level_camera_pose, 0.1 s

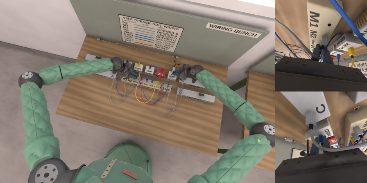R 277 1202 490, -51 82 28, -49 0 -87, 13. L -24 1199 459, 57 80 -15, 25 0 97, 13. Base. Camera 1265, 0 96 28, 100 0 0
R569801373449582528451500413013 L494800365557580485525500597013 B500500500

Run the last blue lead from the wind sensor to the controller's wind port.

R569800373449581528451500413000 L494800365557580485525500597000
